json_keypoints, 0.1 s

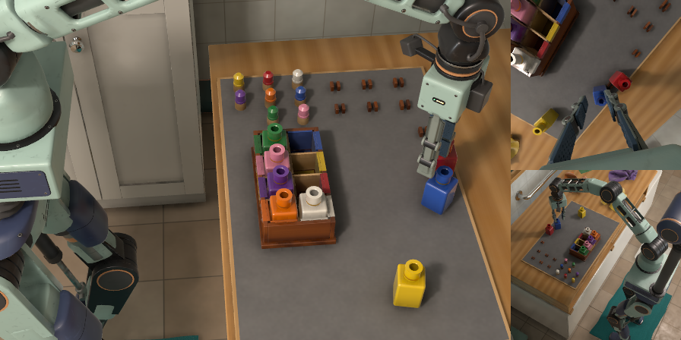R 668 -60 128, 0 0 -100, 62 79 0, 40. Base. Camera 333 -857 1037, 5 65 -76, 100 -8 0
{"arm": {"points": [668.6, -59.6, 247.7, 649.8, -83.3, 127.7, 687.0, -36.0, 127.6]}, "base": [0.0, 0.0, 0.000]}

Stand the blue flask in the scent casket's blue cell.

{"arm": {"points": [684.3, -62.8, 242.7, 665.6, -85.8, 122.6, 704.8, -40.1, 122.8]}}
